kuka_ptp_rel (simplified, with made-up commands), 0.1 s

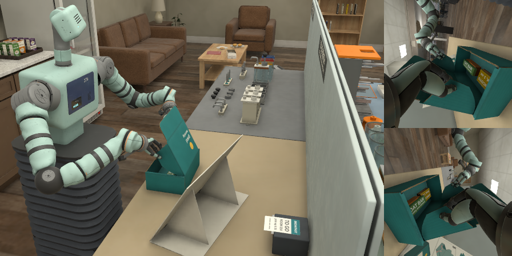R joints 36 40 -40 116 80 -55 -42, 441 -25 162, 54 30 -79, -23 95 21, 0, tips 14 31 103, 19 42 105, 4 44 103. L joints 9 42 -7 123 96 -70 -55, 424 184 164, 59 -21 -78, 7 98 -21, 0, tips 14 -31 104, 18 -42 105, 3 -43 103. Torso joints 281. Base. Camera 985 -1224 878, -29 86 -41, 95 32 -1

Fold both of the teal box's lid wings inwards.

R: PTP_REL {A1 -3.34, A2 -0.55, A3 -0.01, A4 0.84, A5 -3.76, A6 3.31, A7 -4.30}
L: PTP_REL {A1 -3.36, A2 -2.58, A3 0.66, A4 0.86, A5 -2.50, A6 2.53, A7 -6.26}
